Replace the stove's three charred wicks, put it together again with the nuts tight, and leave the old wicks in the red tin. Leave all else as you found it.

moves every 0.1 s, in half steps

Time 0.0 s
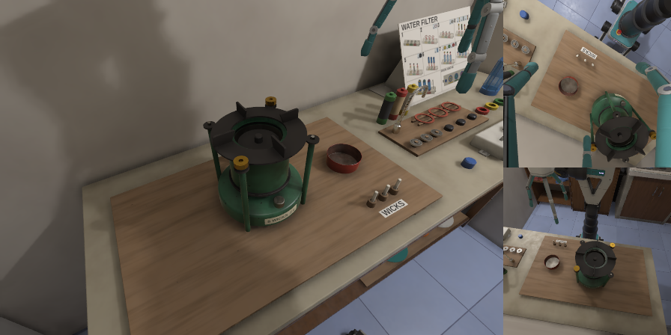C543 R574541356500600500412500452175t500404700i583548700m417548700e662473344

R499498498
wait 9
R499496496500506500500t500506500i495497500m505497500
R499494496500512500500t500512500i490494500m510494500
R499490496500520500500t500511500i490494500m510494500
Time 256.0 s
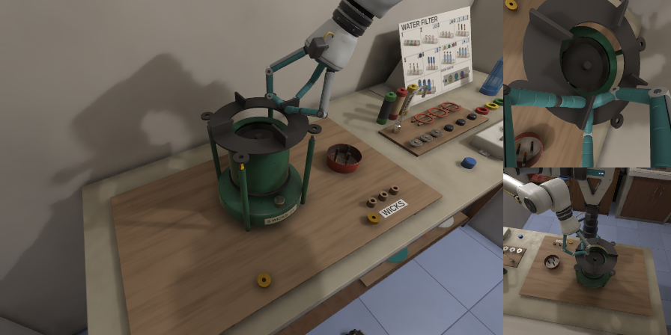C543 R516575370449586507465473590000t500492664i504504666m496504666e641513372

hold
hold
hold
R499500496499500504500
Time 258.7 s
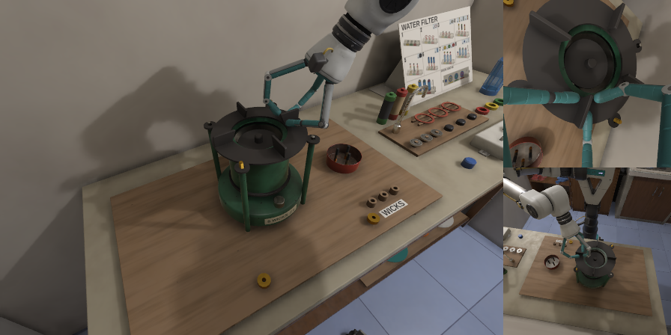C543 R516580370448585507466472590025t500481667i515509667m483510667e642516372

Rt500504498i495497497m505497498
Rt500506497i493496496m507495496
Rt500502498i498499498m503498498
R499496498502498500500t500494501i506503502m494503501
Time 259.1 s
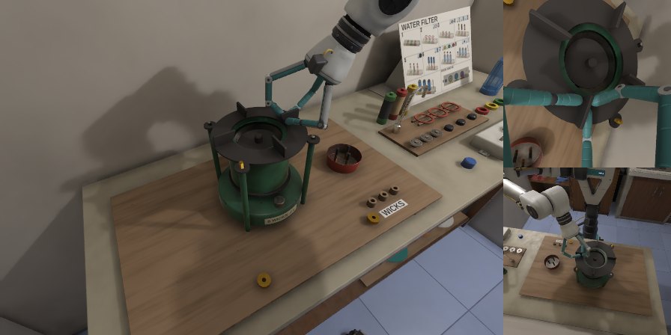C543 R516580370448585507466472590015t500485665i511507664m488507664e642516372

R499494496502496500500t500489503i511506503m490506503
R499490498i509505503m491505503
R500478498500496500500t500494502i505503501
R499460496500498498500t500496501
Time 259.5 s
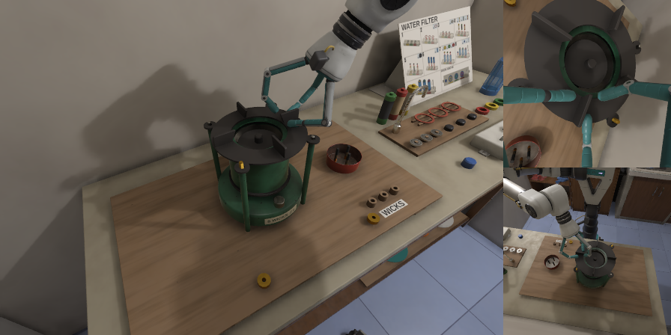C543 R516578370447585506464471589038t500474668i521512667m478512668e642516372

R496428491499496494500t500499500
R493406478500496490500e475448492
R488410448499494487500t500501500
R484432414499494485500
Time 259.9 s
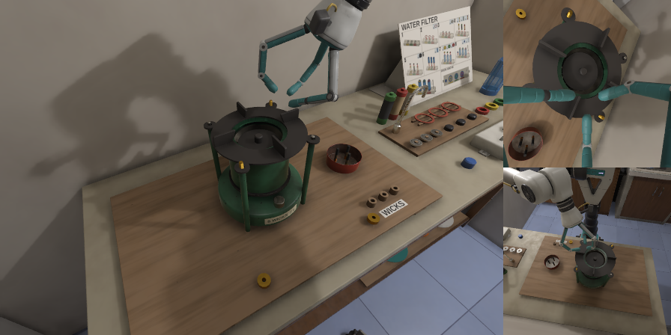C543 R515564365452588504460474588038t500474668i522513667m478513668e639509371

R477464388500494484500
R474484377500494484500
R475498373500494484500e425454486
R475502371499496485500
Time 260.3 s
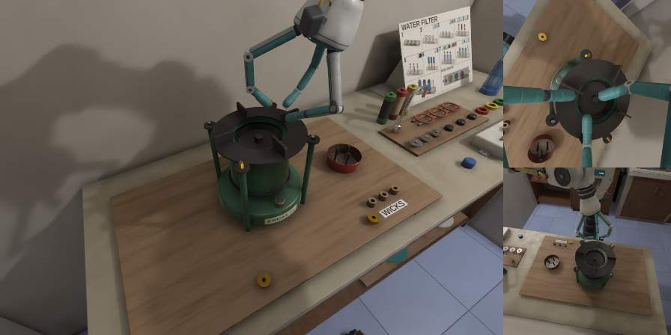C543 R512562344461592503455478587038t500474668i522513667m478513668e626500369

R477508371499494485500
R477514373499494485500
R476526377499494485500
R477540381499496485500
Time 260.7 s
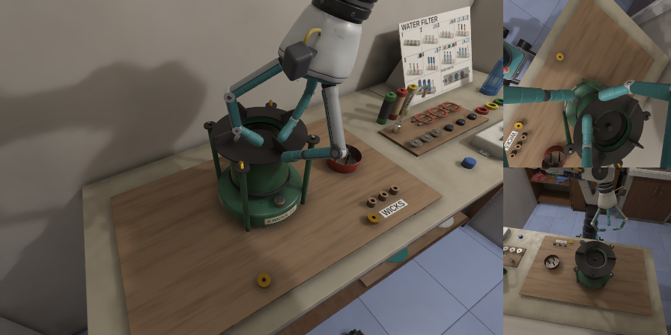C543 R508565322469595502450482585038t500474668i522513667m478513668e610493365

R479564396500496484500e404494473
R484584414500496484500
R485602433499496485500
R488612448499496485500
